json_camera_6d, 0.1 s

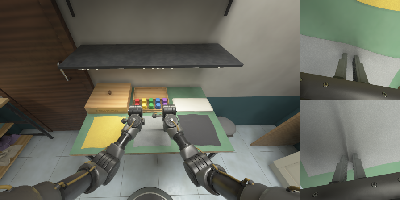R 109 207 805, 0 70 72, 0 -72 70, 14. L -80 208 803, 1 69 72, 0 -72 69, 14. Base. Head 0 46. Camera 1515, 0 -70 -72
{"right": {"position": [0.109, 0.207, 0.805], "rotation": [-1.000, 0.001, -0.002, -0.002, -0.718, 0.696], "gripper": 0.014}, "left": {"position": [-0.080, 0.208, 0.803], "rotation": [-1.000, 0.007, 0.005, -0.002, -0.719, 0.695], "gripper": 0.014}, "base": [0.000, 0.000, 0.000], "head": [0.001, 0.800]}

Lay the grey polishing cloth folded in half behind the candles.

{"right": {"position": [0.110, 0.208, 0.805], "rotation": [-1.000, 0.000, -0.002, -0.002, -0.717, 0.697], "gripper": 0.007}, "left": {"position": [-0.080, 0.208, 0.805], "rotation": [-1.000, 0.007, 0.005, -0.002, -0.719, 0.695], "gripper": 0.008}, "base": [0.000, 0.000, 0.000], "head": [0.001, 0.801]}
